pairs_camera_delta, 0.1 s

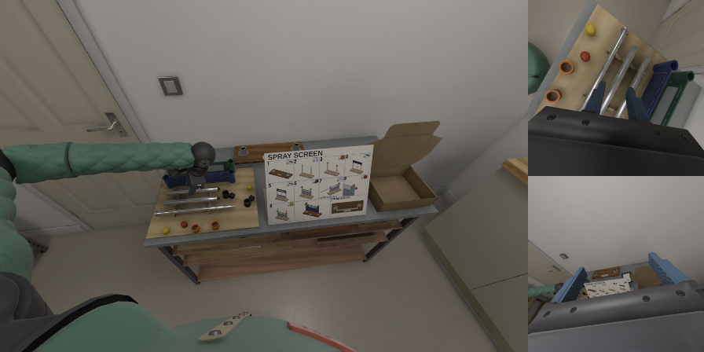R 596 -250 198, -29 -47 83, 96 -11 27, 110. L -308 51 814, -46 60 65, -39 -80 46, 36. Base. Head 8 48. Camera 1599, 0 -66 -75

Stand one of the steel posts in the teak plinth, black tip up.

R: position x=+0 y=+0 z=+0 rotation rx=-0.1 ry=+0.1 rz=-0.1 | L: position x=-17 y=+26 z=+26 rotation rx=+4.5 ry=+3.0 rz=+8.7 | base forward=+0 left=+0 turn_left=+0.0 | head pan=-0.2 tilt=+0.0
